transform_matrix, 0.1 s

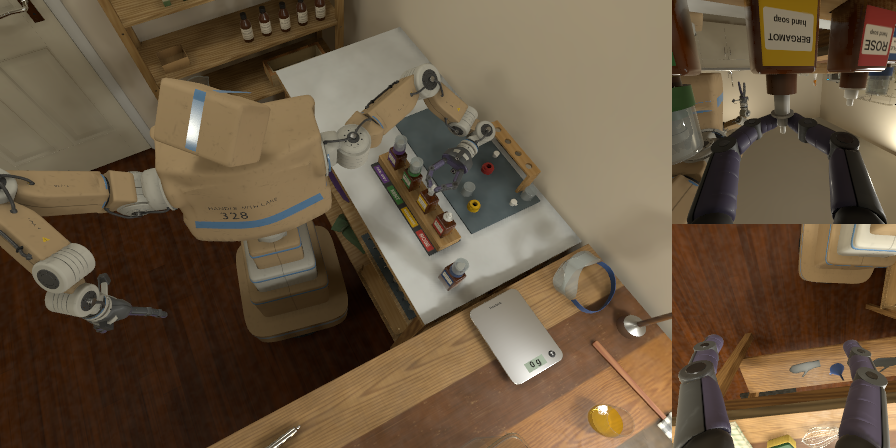R 301 -362 185, 0 0 -100, 0 100 0, 126, tips 0 -74 146, 0 74 147. L 110 522 159, 55 -83 -13, 83 55 -2, 8, tips 0 11 145, 0 -13 146. Base. Camera 617 96 1145, -42 10 -90, 25 97 -1
right matrix: -1.000 0.001 -0.001 0.301 0.001 1.000 0.000 -0.362 0.001 0.000 -1.000 0.185; gripper: 0.126; thumb: 0.000 -0.074 0.146; index: 0.000 0.074 0.147
left matrix: -0.091 0.832 0.547 0.110 0.094 0.554 -0.827 0.522 -0.991 -0.023 -0.129 0.159; gripper: 0.008; thumb: 0.000 0.011 0.145; index: 0.000 -0.013 0.146
base: 0.000 0.000 0.000

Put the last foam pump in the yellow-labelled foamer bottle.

right matrix: -1.000 0.001 -0.002 0.301 0.001 1.000 -0.001 -0.362 0.002 -0.001 -1.000 0.185
left matrix: -0.093 0.833 0.546 0.111 0.099 0.553 -0.827 0.522 -0.991 -0.023 -0.134 0.145; gripper: 0.000; thumb: 0.000 0.002 0.141; index: 0.000 0.000 0.140
